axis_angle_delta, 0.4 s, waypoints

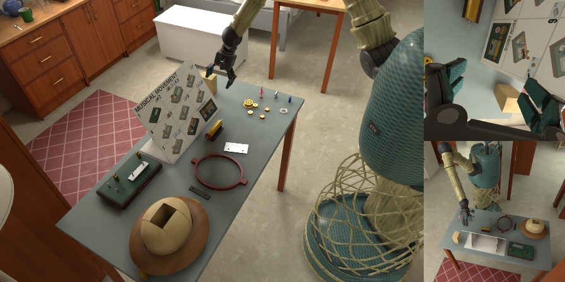R 626 -549 983, 28 -10 -96, 71 -64 28, 98. Camera 841 638 1838, -9 -68 -72, -98 20 -7

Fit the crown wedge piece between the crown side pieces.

position: 0.6 -12.0 -1.7; rotation: 0.27 0.96 -0.02 11.7
